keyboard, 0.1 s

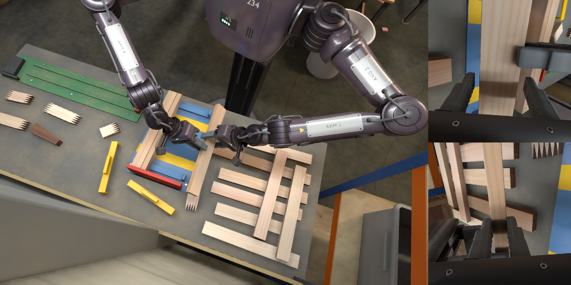R 5 789 304, 68 71 -20, -68 71 19, 18. L 38 804 338, -67 71 20, -68 -70 20, 62. Base. Camera 933, 6 92 38, 100 -6 0

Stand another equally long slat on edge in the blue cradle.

R> r1 w1 x18 L> d4 r3 s1
